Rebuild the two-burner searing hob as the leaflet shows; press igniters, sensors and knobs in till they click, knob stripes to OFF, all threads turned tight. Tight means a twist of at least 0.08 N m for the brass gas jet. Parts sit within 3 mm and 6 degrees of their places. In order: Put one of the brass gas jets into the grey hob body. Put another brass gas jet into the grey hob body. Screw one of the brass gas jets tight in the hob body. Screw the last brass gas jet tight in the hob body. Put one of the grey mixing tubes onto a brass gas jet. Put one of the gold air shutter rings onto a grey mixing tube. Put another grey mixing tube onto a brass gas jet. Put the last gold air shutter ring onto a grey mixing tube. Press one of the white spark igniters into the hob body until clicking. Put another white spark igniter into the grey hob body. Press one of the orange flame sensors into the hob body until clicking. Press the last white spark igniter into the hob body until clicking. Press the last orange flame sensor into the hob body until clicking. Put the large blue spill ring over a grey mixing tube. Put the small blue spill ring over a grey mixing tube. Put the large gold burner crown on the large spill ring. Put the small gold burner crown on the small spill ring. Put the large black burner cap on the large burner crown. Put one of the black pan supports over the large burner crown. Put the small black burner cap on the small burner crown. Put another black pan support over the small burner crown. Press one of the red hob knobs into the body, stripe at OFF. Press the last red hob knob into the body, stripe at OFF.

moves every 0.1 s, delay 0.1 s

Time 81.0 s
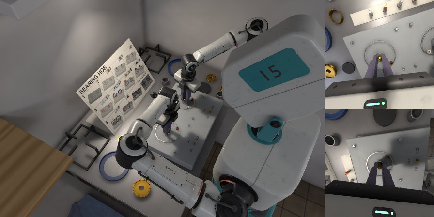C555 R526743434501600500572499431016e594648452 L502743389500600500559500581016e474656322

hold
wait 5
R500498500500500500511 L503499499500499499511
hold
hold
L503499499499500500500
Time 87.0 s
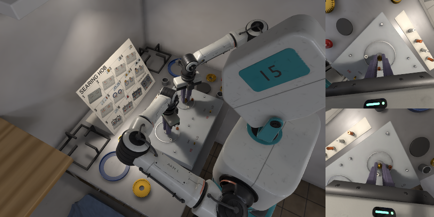C555 R526742434501600500597499526016e595651453 L502743389500600500462500592016e475652322

R500499501500556500500e498492497 L503500500500556500500
R500499501500556500500 L503500500499555499500
R500499501500543500500 L503500500499543499500e500503501
R500499501500521500500 L503500499500521500500
hold
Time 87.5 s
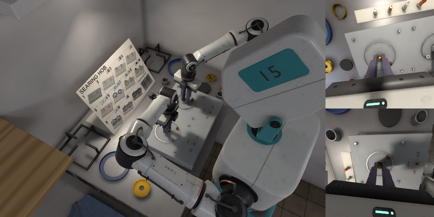C555 R526742434500600500576500435016e595648452 L502743389500600500555500584016e474656322

hold
R500499501500500500511 L503500499499500499511
hold
hold
hold
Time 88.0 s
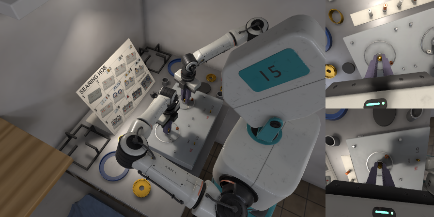C555 R526742434500600500572499430016e594648452 L502743389500600500559500581016e474656322

R501499500500499500500
hold
R501501500500496500500 L500500500500496500500
R500501500500477500500 L500500500500477500500
R500500500500456500500 L500500500500456500500
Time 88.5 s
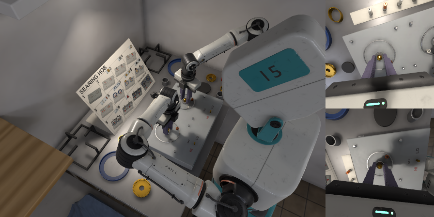C555 R526742434500600500574500432027e595648452 L503743389500600500557500582027e474656322

R500500500500446500500 L500500500500446500500
R500500500500444500500e500503501 L500500500500444500500
R500500500500444500500 L500500500500444500500
R500500500501444500500 L500500500500445500500e504489502
R500500500501445500500 L500500500500445500500
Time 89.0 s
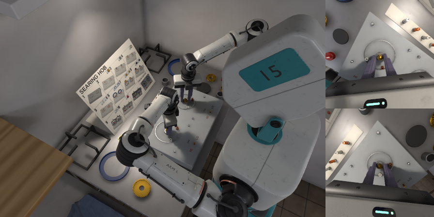C555 R526742434500600500598500521027e595651453 L503743389500600500467500594027e475653322

R500500500500445500500 L500499500500444500500
R500500500499444500500 L500499500500444500500
R500500500500444500500e502503501 L500500500500444500500
R500500500500445500500 L500500500500445500500e506489503
R500500500500445500500 L500500500500445500500
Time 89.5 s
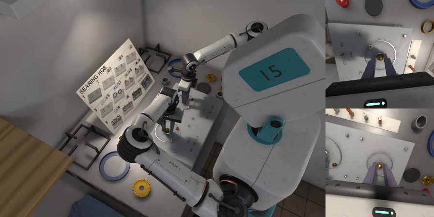C555 R526742434500600500531500595027e596653454 L503743389500600500402500518027e477648323

R500500500500444500500 L500500500500444501500
R500500500500444500500e502503501 L500500500500444500500
R500500500500445500500 L500500500500445500500
R500500499500445500500 L500500500500445500500e510486505
R500500500500444500500 L500500501500444500500
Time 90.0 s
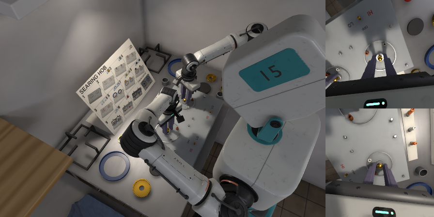C555 R526742434500600500433500575027e597655454 L503743389500600500435500424027e481642325

R500500500500444500500 L500500500500444500500
R500500500500445500500e500501500 L500500500500445500500
R500500500500448500500 L500499500500449500500
R500500500500467500500 L500499500500468500500
hold
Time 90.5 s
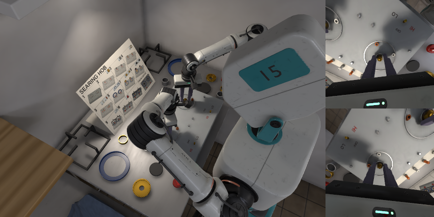C555 R526742434499600500402499482027e597657455 L503743389500600500531500405027e487635327

L500501500499498500500
R500500500500500500473 L500500500500500500473
L500500500
hold
hold
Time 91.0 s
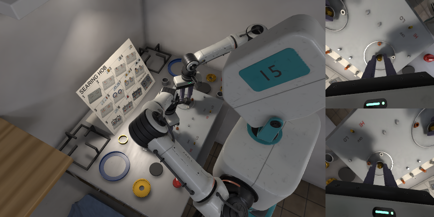C555 R526742434499600500404499472017e597657455 L503743389500600500541500409027e488634328

hold
hold
R500500500500504500500 L500500499499504500500
R500500500500523500500 L500500499499523500500
R500500500500544500500 L500500499500544500500
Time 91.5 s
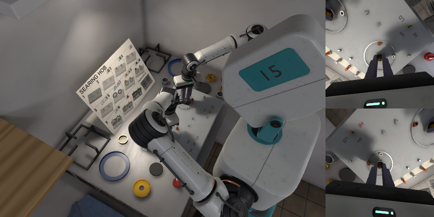C555 R526742434499600500402499478016e597657455 L503743389500600500534500406016e487634328

R500500500500554500500e499496499 L500500499500554500500
R500500500500556500500 L500500500500555500500
R500500500500556500500 L500500500500555500500
R499500500500555500500e499495499 L500500501500555500500
R499500500500555500500 L500500501500556500500
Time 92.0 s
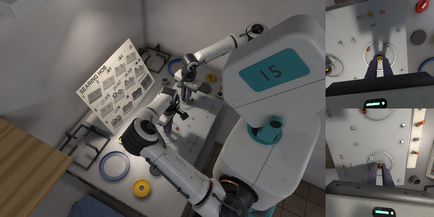C555 R527742434500600500430500571016e597656454 L503743388500600500439500421016e482641325

R499500500500556500500 L500500501500556500500e494509497
R499500500500556501500 L501500502500556500500
R499500500500555501500e500495499 L501500502500555500500
R499500500500555501500 L501500502501555499500
R499500500500556500500 L502500502501556499500
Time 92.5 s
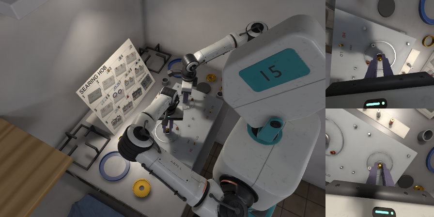C555 R527742434500600501526499597016e596654454 L502743388499600500401499513016e478647324

R499500500500556500500e497495498 L502500502500556500500
R499500501500556501500 L503500502500556499500e498507500
R499500501500556501500 L503500502500556499500
R499500501500555500500 L503500501500556499500
R500500501500555500500e498494498 L503500501500555499500
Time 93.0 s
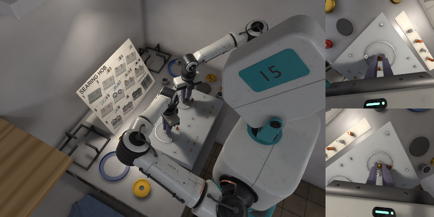C555 R526742434501600500597499526016e595651453 L502743389499600500462500592016e476652322

R500500501500556501500 L504500501500556499500
R500500501500556500500 L504500500499556499500
R500500501500552500500 L504500500499552499500e499504500
R500499501500533500500 L504500499500533499500
hold
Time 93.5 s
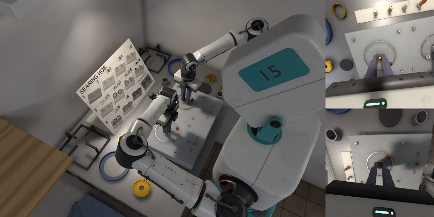C555 R526742434500600500576500435017e595649452 L502743389500600500555500584017e474656322

hold
hold
R500499500501501500510 L503500500499501500510
hold
L503500499500501499500
hold
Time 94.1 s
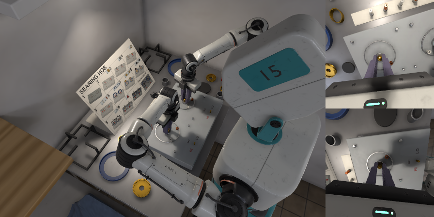C555 R527742434501600500573500432017e594649452 L502743389499600500558501581017e474656322

R500500500500501500500 L500500500
hold
R500493500 L500496500
R500479500 L501489500
R500477500 L500484500
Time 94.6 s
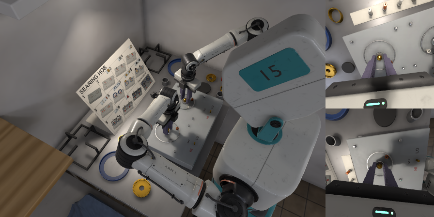C555 R526741434500600500572500431027e595648452 L503742389500600500559500581027e474656322

R501488499 L498482500
L497487500
L498494500
hold
hold
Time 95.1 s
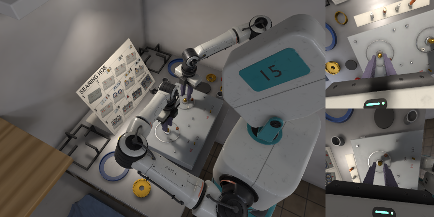C555 R526735434500600500572500431027e596646452 L502735389500600500559500581027e474652320

hold
hold
hold
R500501500
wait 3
B505500500
B516500500
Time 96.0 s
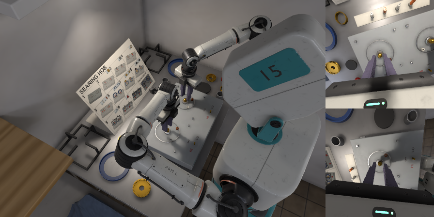C555 R526735434500600500572500431027e596646452 L502735389500600500559500581027e474652320

R499501501 B528500499
B532500499
B525500500
hold
L503498498
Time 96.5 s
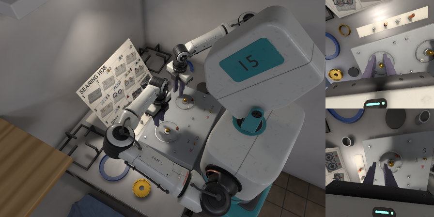C555 R516736442501600500572499431027e586646459 L491736397501600500559500581027e464652328

hold
hold
hold
hold
hold
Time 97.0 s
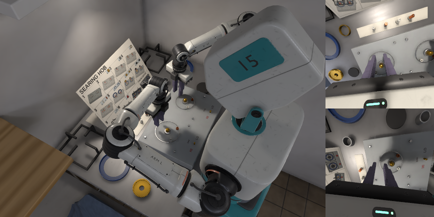C555 R517735442500600500572500431027e586646459 L492735396500600500559500581027e464652328

R495500511500500500527 L490499493
R490500524 L478498486
R485501536 L467497479
R481501543500499500500 L462496474
R482502544 L459496472
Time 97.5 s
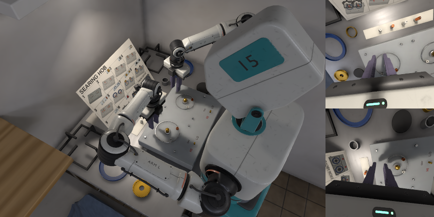C555 R513735451500600500572500431027e585648459 L484734391500600500559500581027e461652321

R483503540 L458496472
R485506535 L460497473e493498469
R486510531 L463499475
R489515527501499501500 L473504481
R491519522 L483509488
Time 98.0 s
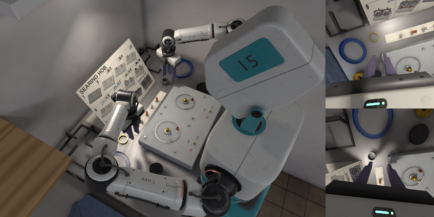C555 R503739473501600499573499432054e574656458 L460733375501600501559499581027e455653300

R493524516 L492507495
R495527511
R498529506 L500500500500500501500
R499527502
R500517500
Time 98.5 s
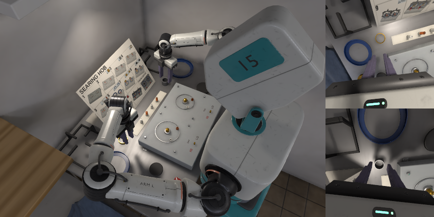C555 R501751479500600499574499432054e569663457 L457735373500600500559500581027e454654299

hold
hold
hold
hold
hold
R499500501
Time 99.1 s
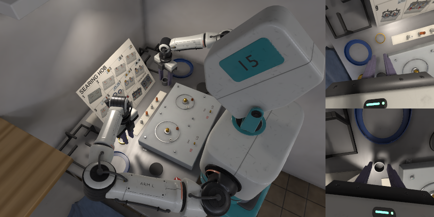C555 R501756479500600500574500432054e569665457 L457735373500600500559500581027e454654299

R498501501
R499502500
R500503500
R500503500500500500460
R500501500500500500460
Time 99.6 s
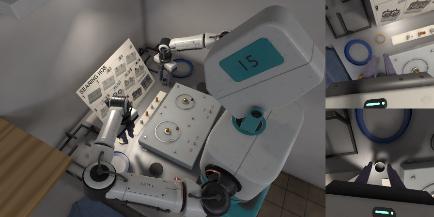C555 R500757479500600500574500432054e568666457 L457735373500600500559500581027e454654299

R500500500500500500460
hold
R500500500500500500460
hold
R500498500
R500488500
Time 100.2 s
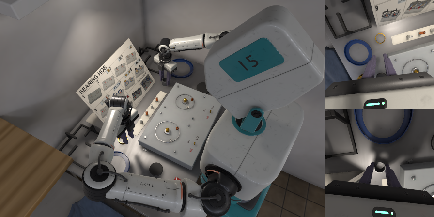C555 R500757479500600500574500432040e568666457 L457735373500600500559500581027e454654299

R500478499
R502474496500499500500
R505475492500498500500
R510476484500496500500e516480504
R515478474499495500500e520477504
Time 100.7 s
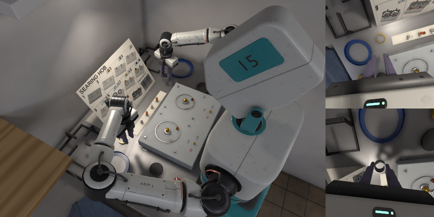C555 R502745477500600501575501434040e572660458 L457735373500600500559500581027e454654299

R519481467499494499500e524480504
R522484462499494499500
R525485458499494499500
R527485455499495499500
R527485454499495499500
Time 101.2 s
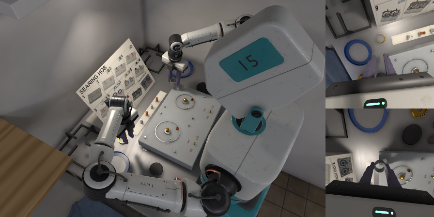C555 R515735455500600501582501443040e588648460 L457735373500600500559500581027e454654299

R526487455499494499500
R523491460499494499500
R519497467499495499500
R513506478499496499500
R507512487499497500500e499500500
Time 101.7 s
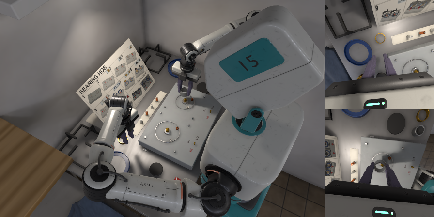C555 R525731436500600500587500451040e594645460 L457735373500600500559500581027e454654299

R503509494e499500500
hold
R500500500
hold
R500502500
R500511500
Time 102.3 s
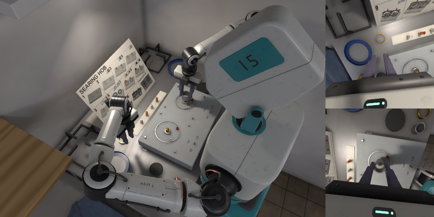C555 R527734434500600500588500453040e594646461 L457735373500600500559500581027e454654299

R500520500
R500518500
R500511500
R500508500
R500508500501500500500
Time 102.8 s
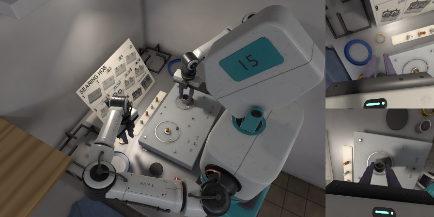C555 R526741434500600499588500452040e592649461 L457735373500600500559500581027e454654299

hold
R500501500
hold
hold
R500501500500500500513
hold
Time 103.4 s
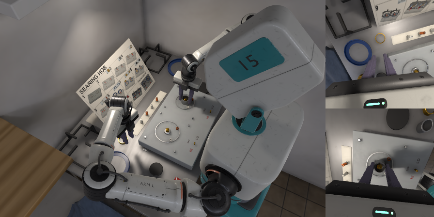C555 R526743434500600500588500453040e592649461 L457735373500600500559500581027e454654299

hold
hold
R500493500 L497505503500500500534
R500480500 L492513509500499500500
R501473501 L486523515500498500500
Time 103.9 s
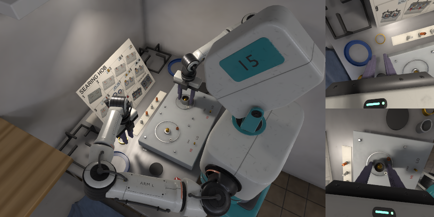C555 R527741434500600500588500453053e592649461 L457737374500600500559500581027e454654299

R505475502500499500500 L480530521500497500500
R511482504 L479531521500497500500
R519490507500498500500 L482527518500497500500
R529498509 L488518512
R537505513500498499500e540509501 L495507506501499501500
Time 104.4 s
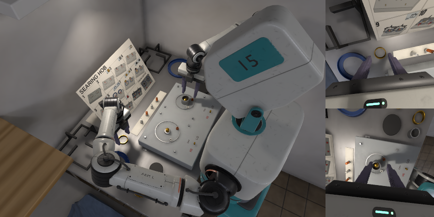C555 R533731436499600500589501455053e601646461 L447751384501600499554500584061e455664311

R543510515500497499500e548520500 L499501502
R547513516e554531497
R549515517500498500500e559537491
R549516517500498500500e557537484
R548516517500498499500e553534478
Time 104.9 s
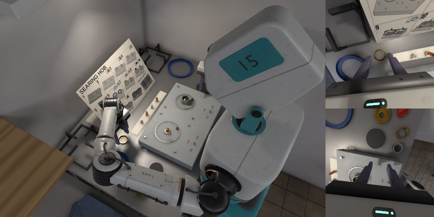C555 R557737445499600500591501458053e629660459 L446752385500600500554500584061e456665312

R545516517500498499500
R537517514501498499500
R525520509501498499500
R514516504
R505508502 L499500500
